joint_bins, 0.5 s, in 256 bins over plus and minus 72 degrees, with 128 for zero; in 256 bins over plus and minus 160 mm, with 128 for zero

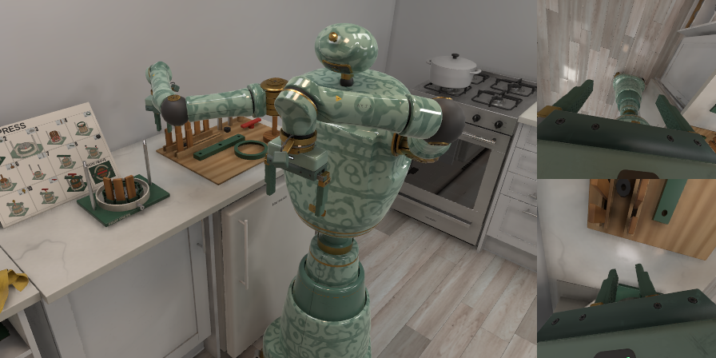R joints 89 34 88 93 56 117 -9, 143 -688 158, 1 0 -100, -40 92 -1, 32. L joints 130 23 -107 73 163 -121 89, 505 145 379, 0 0 -100, 0 -100 0, 110. Torso joints 396. Base. Camera 1154 562 894, -68 -51 -52, -61 79 2

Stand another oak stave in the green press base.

124 146 131 133 128 130 140 74 128 128 128 128 128 128 128 255 128 128 128 128
